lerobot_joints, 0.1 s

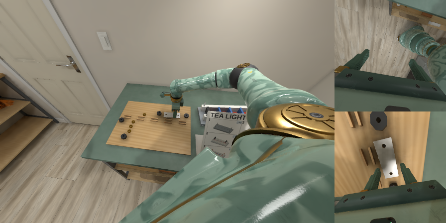R joints 74 57 -99 85 101 -75 3, 457 -381 901, 1 0 -100, 75 -66 1, 54. L joints 106 68 -84 127 148 -125 60, 344 290 1196, 0 0 -100, -70 -72 0, 110. Torso joints 430. Base. Head -37 49. Camera 100 -47 1465, 53 -40 -75, -60 -80 0
{"right_j1.pos": 73.5, "right_j2.pos": 57.4, "right_j3.pos": -98.9, "right_j4.pos": 85.4, "right_j5.pos": 101.2, "right_j6.pos": -74.6, "right_j7.pos": 3.1, "right_grip.pos": 49, "left_j1.pos": 105.8, "left_j2.pos": 68.4, "left_j3.pos": -84.5, "left_j4.pos": 126.9, "left_j5.pos": 148.4, "left_j6.pos": -125.4, "left_j7.pos": 59.9, "left_grip.pos": 100, "t1.pos": 430.0, "forward.pos": 0.0, "left.pos": 0.0, "turn_left.pos": 0.0, "pan.pos": -37.1, "tilt.pos": 48.6}

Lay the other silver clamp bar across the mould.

{"right_j1.pos": 72.3, "right_j2.pos": 56.7, "right_j3.pos": -99.0, "right_j4.pos": 84.5, "right_j5.pos": 100.2, "right_j6.pos": -73.3, "right_j7.pos": 2.7, "right_grip.pos": 49, "left_j1.pos": 105.8, "left_j2.pos": 68.4, "left_j3.pos": -84.5, "left_j4.pos": 126.9, "left_j5.pos": 148.4, "left_j6.pos": -125.4, "left_j7.pos": 59.9, "left_grip.pos": 100, "t1.pos": 430.0, "forward.pos": -0.1, "left.pos": 0.0, "turn_left.pos": 0.0, "pan.pos": -37.1, "tilt.pos": 48.6}
